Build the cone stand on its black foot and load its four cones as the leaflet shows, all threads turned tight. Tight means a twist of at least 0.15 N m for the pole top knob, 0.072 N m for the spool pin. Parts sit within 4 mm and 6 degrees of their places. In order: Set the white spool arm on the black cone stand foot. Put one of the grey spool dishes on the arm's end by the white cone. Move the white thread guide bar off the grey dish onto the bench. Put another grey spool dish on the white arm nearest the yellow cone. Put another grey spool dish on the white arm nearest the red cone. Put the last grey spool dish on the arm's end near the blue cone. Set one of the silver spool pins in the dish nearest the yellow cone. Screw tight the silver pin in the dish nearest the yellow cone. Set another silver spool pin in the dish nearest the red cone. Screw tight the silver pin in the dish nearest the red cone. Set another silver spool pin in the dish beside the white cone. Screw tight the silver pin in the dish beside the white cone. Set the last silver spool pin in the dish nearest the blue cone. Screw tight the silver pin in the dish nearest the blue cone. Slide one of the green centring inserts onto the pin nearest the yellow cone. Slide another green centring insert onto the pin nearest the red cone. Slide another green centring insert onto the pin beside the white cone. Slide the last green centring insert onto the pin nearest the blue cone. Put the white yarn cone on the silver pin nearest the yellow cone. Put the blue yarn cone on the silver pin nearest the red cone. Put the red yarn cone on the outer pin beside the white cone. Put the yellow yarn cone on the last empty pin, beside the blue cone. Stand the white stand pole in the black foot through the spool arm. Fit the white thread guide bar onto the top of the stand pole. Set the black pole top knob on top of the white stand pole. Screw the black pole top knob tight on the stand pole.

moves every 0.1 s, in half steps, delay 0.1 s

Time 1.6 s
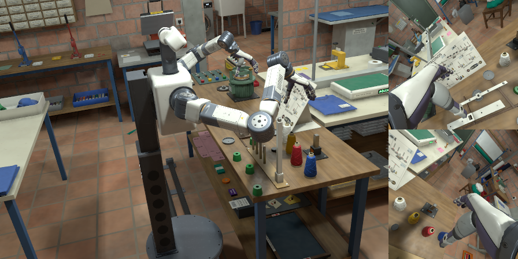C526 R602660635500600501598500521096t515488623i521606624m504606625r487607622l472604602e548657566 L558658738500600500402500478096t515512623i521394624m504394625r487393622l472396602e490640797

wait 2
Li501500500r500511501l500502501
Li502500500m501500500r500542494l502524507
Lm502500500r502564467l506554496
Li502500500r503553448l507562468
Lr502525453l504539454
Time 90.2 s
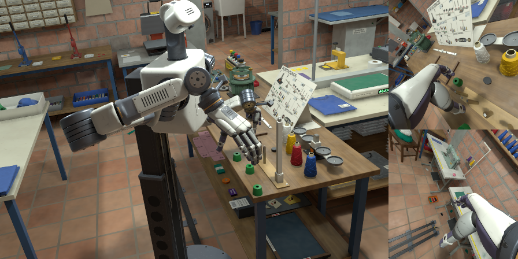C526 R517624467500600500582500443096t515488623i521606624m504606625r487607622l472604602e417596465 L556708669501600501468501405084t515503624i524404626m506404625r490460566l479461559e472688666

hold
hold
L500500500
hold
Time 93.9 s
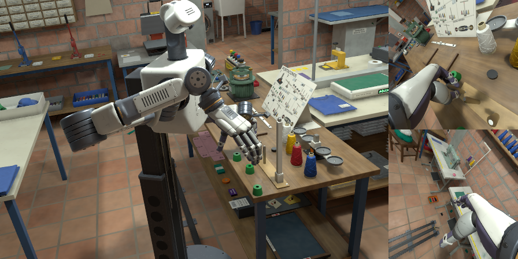C526 R517624467500600500582500443096t515488623i521606624m504606625r487607622l472604602e417596465 L555721671500600500471500404004t515466624i524446626m506446625r490460561l479460555e468685673

Lr500499497l500499498
Ll500499498
Li498506497m500503499r500499498l500499498
Lr500499498l500499498
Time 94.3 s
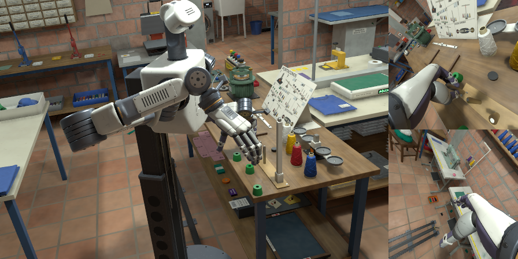C526 R517624467500600500582500443096t515488623i521606624m504606625r487607622l472604602e417596465 L555719671500600500471500404004t515465624i524446626m506445625r490459558l478459552e469685673

L504498499t502491497
L518484499500498500500t502490497r500499499l500499499
L536468497502496500500m499504498r499498499e553516500
L560450495502494500500i498507497e584526492
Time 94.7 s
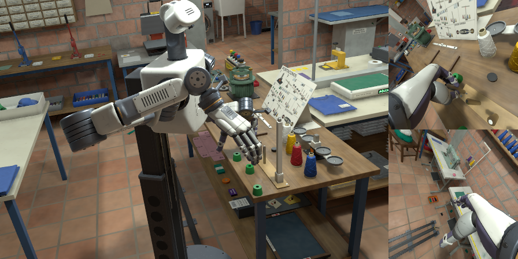C526 R517624467500600500582500443096t515488623i521606624m504606625r487607622l472604602e417596465 L558716671500600500472500404004t515465624i524446625m506445625r490458556l478458551e473686673

L578440492502492500500e604538458
L592438491502490498500e619542429
L599444487502490498500m500503499e626538401
L606458488502490500500i498508498e629522407
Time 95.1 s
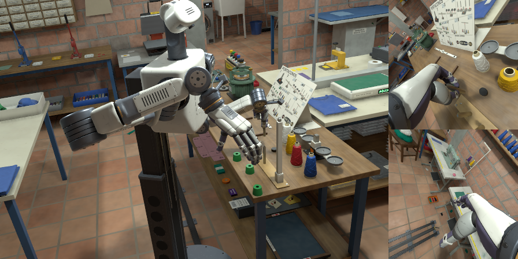C526 R517624467500600500582500443096t515488623i521606624m504606625r487607622l472604602e417596465 L575705670502600501478502403004t515465624i524446625m506446624r490457556l478458551e495694662

L612474487502488500500e624504426
L616490488502488498500e617490454
L618502488502488498500e610480467
L616512488502488498500e601476473
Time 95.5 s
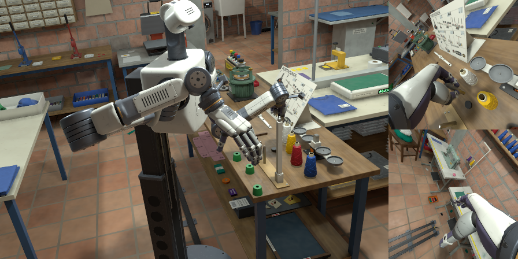C526 R517624466500600500582500443096t515488623i521606624m504606625r487607622l472604602e417596465 L594702667501600502484502401004t515465624i524446626m506446625r490457556l478458551e514694652

L614516489504488497500e595470474
L608524488502488498500
L598528490502490498500
L578528492501492496500
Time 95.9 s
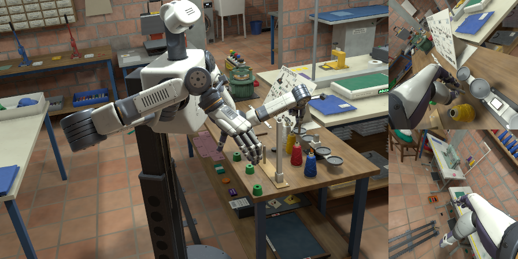C526 R517624467500600500582500443096t515488623i521606624m504606625r487607622l472604602e417596465 L616705665502600503493504400004t515465624i524446626m506446625r490457556l478458551e533688646

L556522496
L528512497500498498500
L510504500
hold
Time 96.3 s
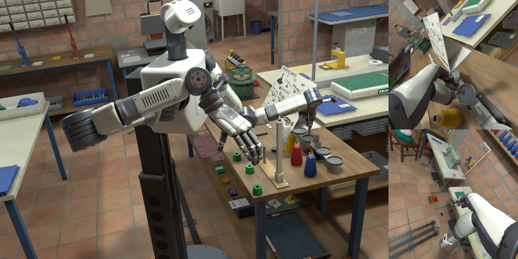C526 R517624467500600500582500443096t515488623i521606624m504606625r487607622l472604602e417596465 L626709664503600504496504400004t515465624i524446626m506446625r490457556l478458551e543683643

hold
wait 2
L498512500500498498500
L498524502
L498530502
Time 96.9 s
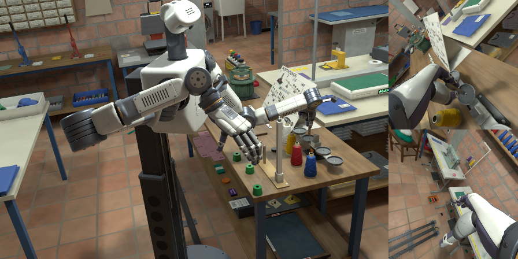C526 R517624467500600500582500443096t515488623i521606624m504606625r487607622l472604602e417596465 L625710665503600504496504400004t515465624i524446626m506446625r490457556l478458551e542684643

L500522502
L500512500i498509496
L500506500
hold
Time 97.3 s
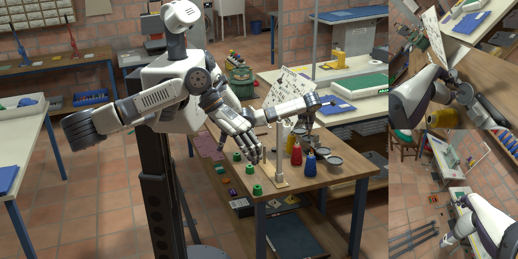C526 R517624467500600500582500443096t515488623i521606624m504606625r487607622l472604602e417596465 L625714665503600504496504400004t515465624i524446626m506446625r490457556l478458551e541684643

hold
hold
L500500498502514500500
L500500498502532500500
L500502500502568502500e449522554
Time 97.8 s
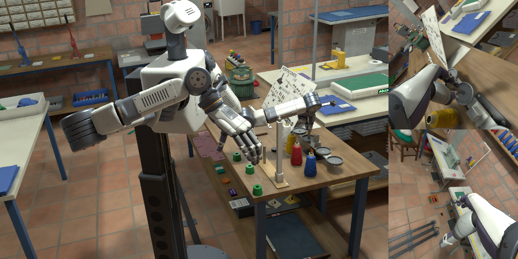C526 R517624467500600500582500443096t515488623i521606624m504606625r487607622l472604602e417596465 L625714665504600504494504400004t515465624i524446625m506446625r490457556l478458551e540684643

L500502500503598504500
L498500502505618505500
L498500500505622505500e432504616
L500500500505622505500
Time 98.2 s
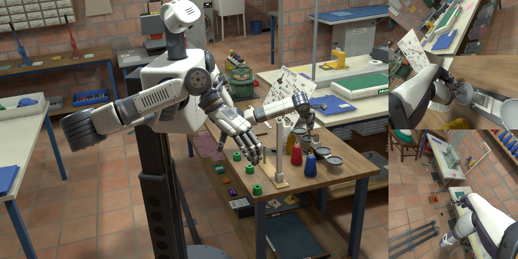C526 R517624467500600500582500443096t515488623i521606624m504606625r487607622l472604602e417596465 L625714665504600504433505426004t515465624i524446625m506446625r490457556l478458551e526688662

L500500500505624503500
L500500500503624504500
L500500500503622504500
L500500502503618506500
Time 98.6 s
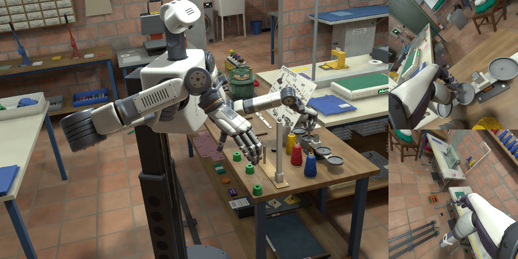C526 R517624467500600500582500443096t515488623i521606624m504606625r487607622l472604602e417596465 L625714665504600505401504490004t515465624i524447625m506446625r490457556l478458551e521683681

L500500502503618506500
L500500502503616506500e554434547
L502500502503616504500m500502499
L502500502503620504500
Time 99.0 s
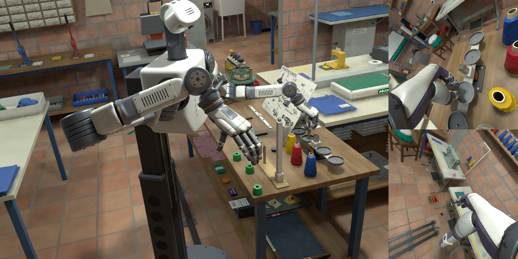C526 R517624467500600500582500443096t515488623i521606624m504606625r487607622l472604602e417596465 L625714665503600505429499570004t515465624i524447625m506446625r490457556l478458551e530666698

L503500504503620506500
L502500502503620506500
L502500502505620505500
L500498500503586504500
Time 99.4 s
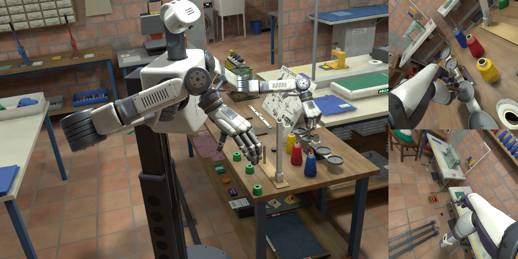C526 R517624467500600500582500443096t515488623i521606624m504606625r487607622l472604602e417596465 L625714665505600504501496600004t515466624i524447625m506446625r490457556l478458551e549659690

L500496500503544504500
hold
hold
hold
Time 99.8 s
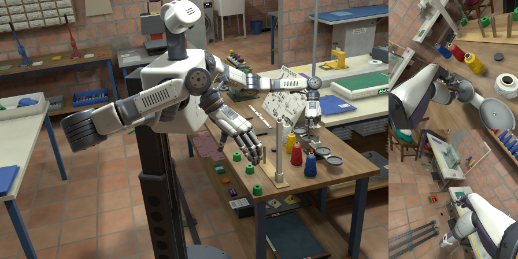C526 R517624466500600500582500443096t515488623i521606624m504606625r487607622l472604602e417596465 L625714665504600504530495595004t515466624i524447625m506446625r490457556l478458551e555656686

hold
L500500502500496500500t501494499i499505499m500501500
L500500502500492500500t500499500i500501500m500501500
L500500502500484500500t500502500i500498500m500498500
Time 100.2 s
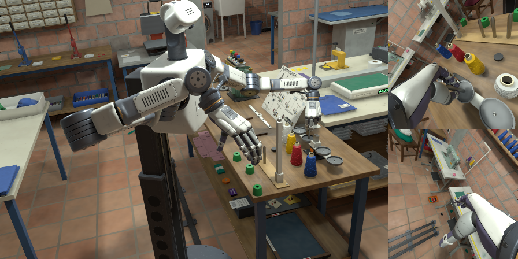C526 R517624466500600500582500443096t515488623i521606624m504606625r487607622l472604602e417596465 L625714665504600504528495596004t515466624i524446626m506446625r490457556l478458551e554656686

L500500500500470498500t500504499i500496499m500496499
L500502500497440496500t500504499i500496499m500495499
L500502500495410495500t500503500m500497500
L498500500495392495500t500499500i500497500m500497500
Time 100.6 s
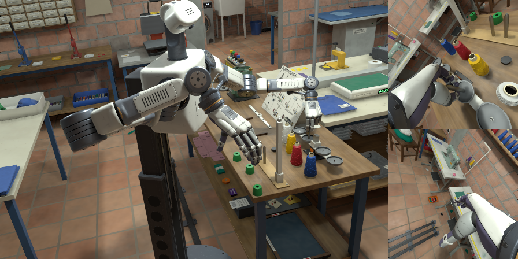C526 R517624466500600500582500443096t515488623i521606624m504606625r487607622l472604602e417596465 L625714665504600505508495600011t515469624i524443625m506442624r490457556l478458551e549659690

L498498500495388495500t500499501i500496501m500497501r500501502l500500503
L500498500495390495500r500502506l501502505e414530528
L500500498495392495500r500501504l500502503
L500500498495392495500r500501506l501502505e437544489
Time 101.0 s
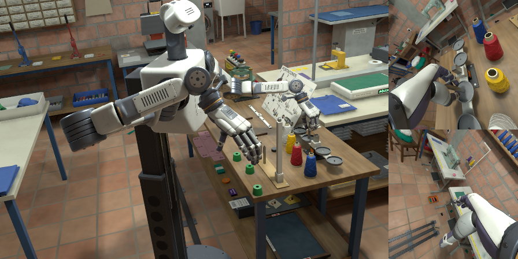C526 R517624467500600500582500443096t515488623i521606624m504606625r487607622l472604602e417596465 L625714665504600505433499574015t515469625i524439626m506438625r490459560l478459554e528666699

L500500498495392495500r500501505l501501504
L502500498495390495500
L502500500495390495500r500500502e483576408
L502502500497386494500r500500501l500500501
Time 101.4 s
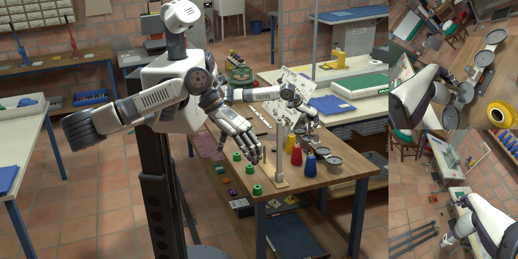C526 R517624467500600500582500443096t515488623i521606624m504606625r487607622l472604602e417596465 L625714665504600504402503520015t515469625i524438626m506438625r490460565l479461559e522674693

L500502498497384496500
L502500498497386496500
L500502498495386497500
L500502498495386497500e562506387
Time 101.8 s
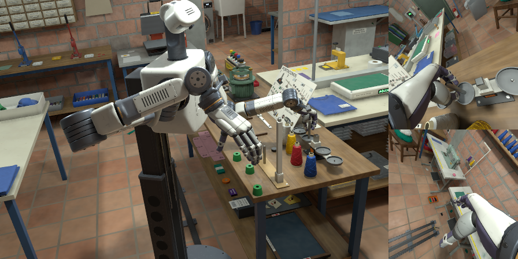C526 R517624466500600500582500443096t515488623i521606624m504606625r487607622l472604602e417597465 L625714665505600503421506439015t515469625i524438626m506438625r490460566l478461559e526688665

L499502496496386499500
L501500496498388498500
L501502496496388499500
L501500496496388499500
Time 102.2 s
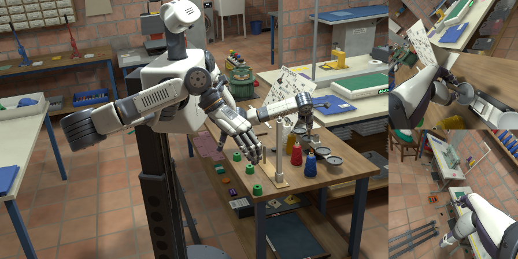C526 R517624467500600500582500443096t515488623i521606624m504606625r487607622l472604602e417596465 L625714665505600503476505403015t515469625i524438626m506438625r490460566l478461559e536686650

L501500496496388499500e593436442
L501498494498420500500
hold
L498500498498492500500
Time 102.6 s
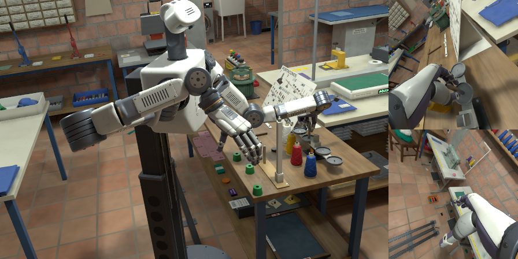C526 R517624466500600500582500443096t515488623i521606624m504606625r487607622l472604602e417596465 L625714665504600505546502411016t515469625i524438626m506438625r490460566l478461559e553675638

hold
L498500498500500500500
L502500498500502502500t500494500i500507500m501505500
L502500500498506502500
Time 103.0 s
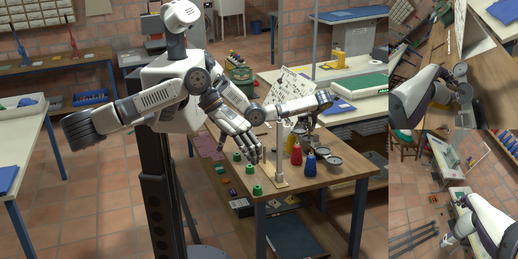C526 R517624467500600500582500443096t515488623i521606624m504606625r487607622l472604602e417596465 L625714665504600504547502412016t515469625i524438626m506438625r490460566l478461559e553675638

L502500502496508503500t500494500i499507499m500505500
L500500502496508503500t500499499i499507499m500505500
L500500500496508503500i499502499m500505500
L500500500496510503500t501495499i499502499m500501499
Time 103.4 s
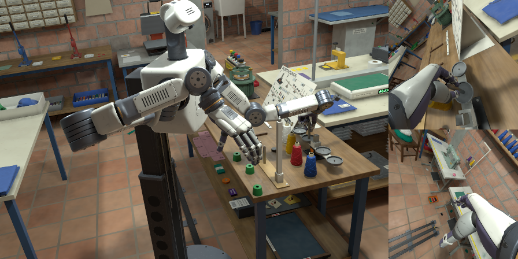C526 R517624467500600500582500443096t515488623i521606624m504606625r487607622l472604602e417596465 L625714665502600502543501410006t515466625i524445626m506444626r490460566l478461559e552676639

L500500500496512503500t501488497i499504498m500502498r500500499l501500499
L500500500498520502500t502481494i498508497m499504497r500500497l501500497
L500500500498536502500t501485495i499507497
L500500502500568500500r500500497
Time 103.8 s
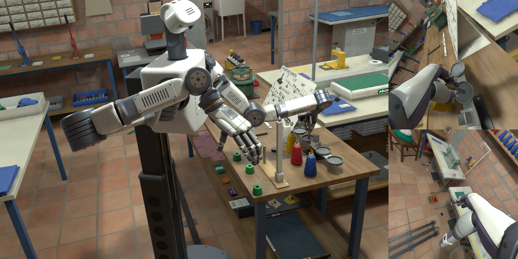C526 R517624466500600500582500443096t515488623i521606624m504606625r487607622l472604602e417596465 L625714664501600500532500405004t515464624i524445626m506444625r490460564l479461558e550678640

L500498502500594500500t501487496i498508497r500500497l501499497
L498498500500608500500t501486495m500506497
L498498500500612500500t501484495i498508497r500500497e418536585
L498500500500612498500t501483494i498509497m500507497r500499497l500500498
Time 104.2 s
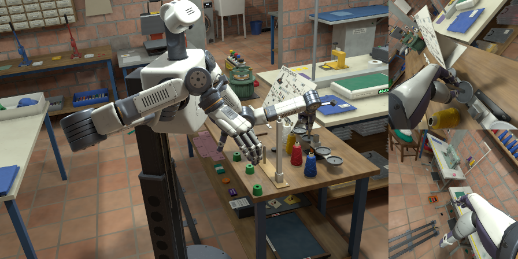C526 R517624467500600500582500443096t515488623i521606624m504606625r487607622l472604602e417596465 L625714665500600500472500404003t515463624i524445625m506445625r490460561l479460555e536686652

L500498500500612498500t501482494l500500498
L500498500500612498500r500499497l500500498e443494606
L500500500500612498500i497510496m500508496l500499498
L500500500500612498500
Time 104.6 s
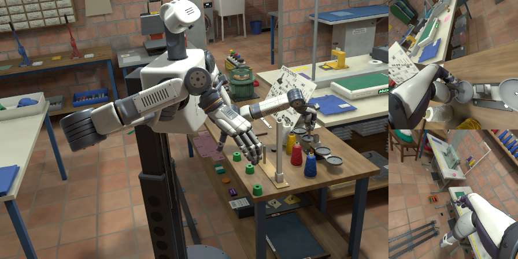C526 R517624467500600500582500443096t515488623i521606624m504606625r487607622l472604602e417596465 L625714665500600500414500449003t515463624i524445626m506444625r490459557l479460552e524686672

L500500500500612500500
L500498500498612500500r500499499l500499499
L500498500498612500500
L502498500498610500500e536438560
